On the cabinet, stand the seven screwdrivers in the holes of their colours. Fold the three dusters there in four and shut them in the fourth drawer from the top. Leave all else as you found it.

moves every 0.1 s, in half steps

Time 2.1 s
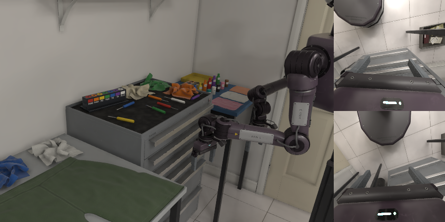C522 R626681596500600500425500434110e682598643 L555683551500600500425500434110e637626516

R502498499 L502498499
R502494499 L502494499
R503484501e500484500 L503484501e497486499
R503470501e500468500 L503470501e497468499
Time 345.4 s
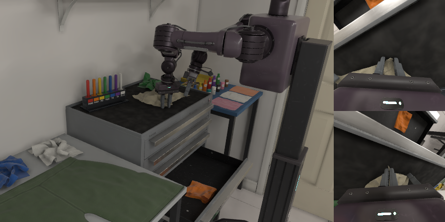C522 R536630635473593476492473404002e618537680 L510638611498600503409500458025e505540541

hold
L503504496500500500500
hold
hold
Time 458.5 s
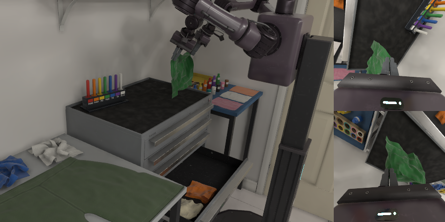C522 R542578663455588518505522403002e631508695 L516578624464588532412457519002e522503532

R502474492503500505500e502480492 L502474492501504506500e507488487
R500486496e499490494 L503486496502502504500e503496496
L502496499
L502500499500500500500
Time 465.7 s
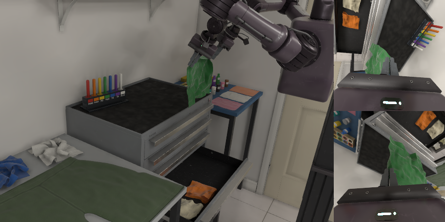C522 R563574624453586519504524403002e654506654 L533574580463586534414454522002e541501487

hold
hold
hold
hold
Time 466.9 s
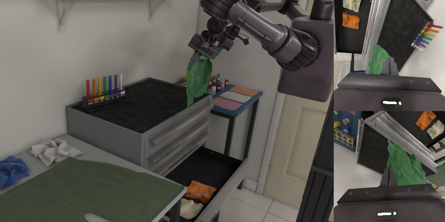C522 R563574624453586519504524403002e654506654 L533574580463586534414454522002e541501487

hold
hold
hold
hold
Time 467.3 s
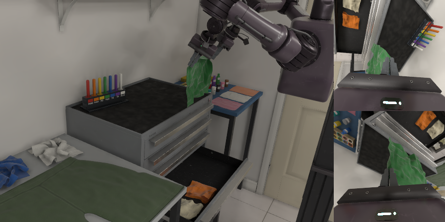C522 R563574624453586519504524403002e654506654 L533574580463586534414454522002e541501487

hold
hold
hold
hold
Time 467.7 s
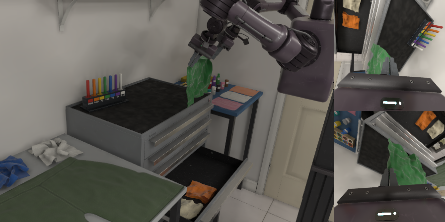C522 R563574624453586519504524403002e654506654 L533574580463586534414454522002e541501487

hold
hold
hold
hold
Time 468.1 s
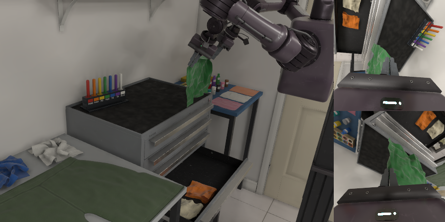C522 R563574624453586519504524403002e654506654 L533574580463586534414454522002e541501487

hold
hold
hold
R503508496 L503506496
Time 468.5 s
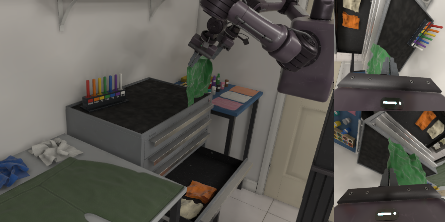C522 R563574624453586519504524403002e654506654 L533574580463586534414454522002e541501487

R502516495 L502514492499500498500
R501526493499500498500 L501524490498498496500
R498534492 L500532488498498496500
R497542490498500496500 L500538488498500496500
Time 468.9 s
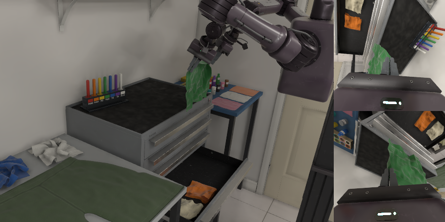C522 R562581622454587518504523403002e651508654 L533581578464588532412457522002e539504487

R499544489498500496500 L500540491497500495500
R500546491498500496500 L497540495496500493500
R497546495497500495500e479516500 L494536501494500494500
R493540499494500494500e480512497 L482522510494500494500
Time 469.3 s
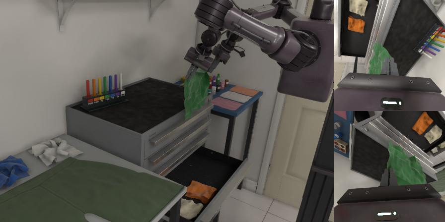C522 R561592621458589516505520402002e647512654 L531589578469591529410462523002e537508488

R485532506493500492500 L472510520496500493500
R475518516495498491500 L467502523497500495500e498500526
R466506521496500493500 L466500521497500495500e501496527
R465500524497500495500 L466498521497500495500e499502528
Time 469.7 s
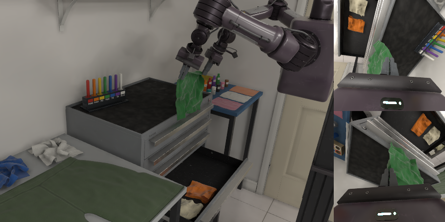C522 R554596625463592512506516401002e642514653 L523590583473593526409467524002e537508493

R465498524497500495500 L468500520497500495500
R463502525495500496500 L470506521497500495500
R465508524495500496500 L470512521497500495500
R467514523497500495500 L470516521497500495500
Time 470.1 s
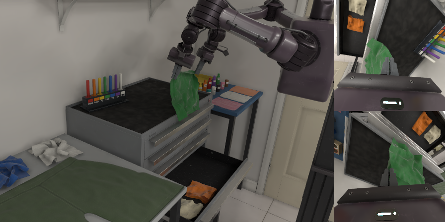C522 R546597631467594509508512401002e637515651 L515593589478595523407472525002e537510499

R469518522498500496500 L471518518495500496500
R474518519498502496500 L475516514496500497500
R478514514 L482512512498500496500
R487510509499500498500 L487508509
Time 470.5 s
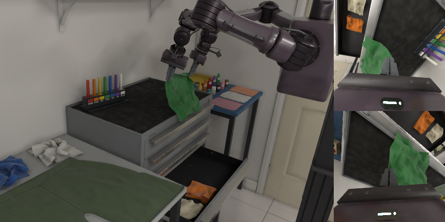C522 R539601635469595508507510401002e631518649 L510596592481596521406476525002e537512505

R492506507 L491506505499500498500
R496502502
hold
L501498497
L501498497
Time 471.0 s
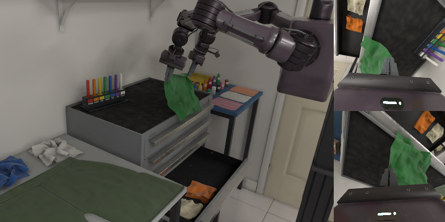C522 R538602636470595507508510401002e630518648 L509597593481596521406476526002e537513507

hold
hold
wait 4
R498502501499500498500 L498502501
R492506507 L491506505
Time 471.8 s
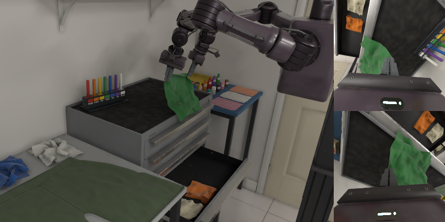C522 R538602636470595507508510401002e629519648 L508597593481596521406476526002e537514507

R487512509 L485512510
R482514512499500498500 L480514513
R478516514 L478518514
R476520515499500498500e467510477 L475520514
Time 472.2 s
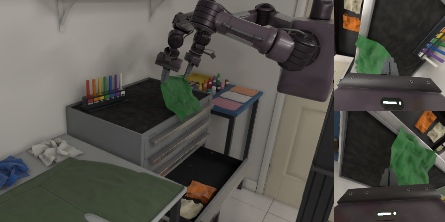C522 R534605638471596506508509401002e625521646 L504600596481596521406476526002e537516512

R480524513 L479524512e505516529
R482524512500500500500 L481526511e505518529
R487524509 L487524509e504520528
R490520508499500498500 L490520508e504520523
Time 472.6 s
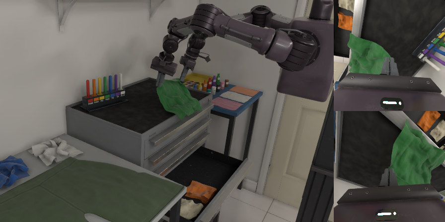C522 R529611642472596506508508401002e620523643 L499607599481596521406476526002e537519517

R494514506 L492514507e505514522
R496510502 L495510503
hold
hold
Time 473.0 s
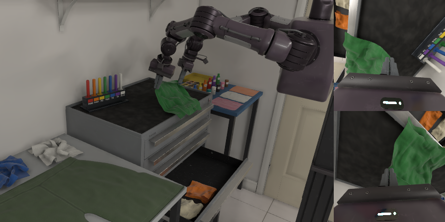C522 R527614643473596505508508401002e618525641 L497609601481596521406476525002e538521519

hold
L503498496
hold
L503500496
hold
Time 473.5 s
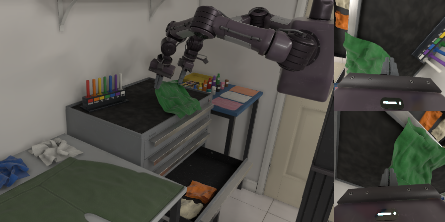C522 R527614643473596505508508401002e618525641 L497609600481596521406476526002e538521518

L503498496
hold
hold
R499498503
R494498506 L500498500
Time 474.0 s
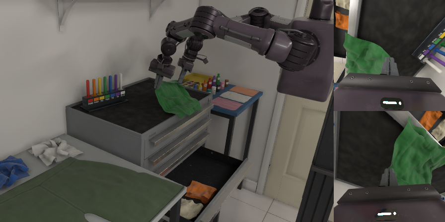C522 R527614643473596505508508401002e618525641 L497609600481596521406476526002e538521518

R489498509 L496498502
R485496510 L495498503
R487496509501502502500 L496498502
R492496507 L498498501503498501500
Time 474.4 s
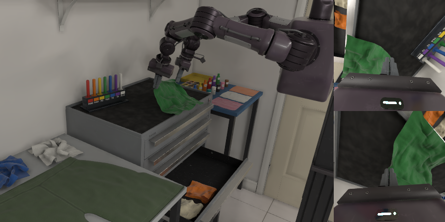C522 R524614645473596505508508401002e615526638 L496609601481596521406476526002e538521520

hold
L503496496500500500500
hold
hold
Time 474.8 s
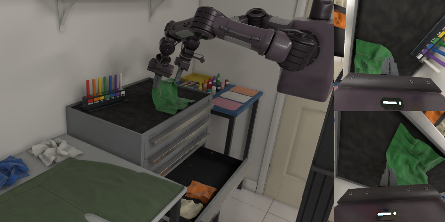C522 R523613646472596506508508401002e615526638 L496609601481596522406476525002e538521520

hold
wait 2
R506500499
hold
hold
